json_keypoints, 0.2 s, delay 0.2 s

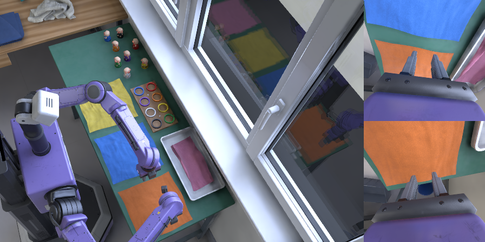R 447 -368 808, 5 1 -100, 100 7 5, 38. L 432 -158 808, 4 1 -100, 100 7 4, 39. Base. Camera 167 -734 2410, 28 42 -86, 92 -38 11
{"right": {"points": [441.3, -368.7, 928.0, 417.8, -369.9, 806.8, 476.0, -365.8, 809.5]}, "left": {"points": [428.2, -158.4, 927.8, 461.6, -155.6, 808.9, 403.2, -159.7, 806.8]}, "base": [0.0, 0.0, 0.000]}

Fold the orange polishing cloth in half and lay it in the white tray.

{"right": {"points": [430.6, -383.9, 921.9, 401.9, -386.0, 801.8, 460.1, -381.6, 802.0]}, "left": {"points": [417.7, -173.1, 922.7, 446.8, -170.7, 802.7, 388.4, -174.8, 802.7]}}
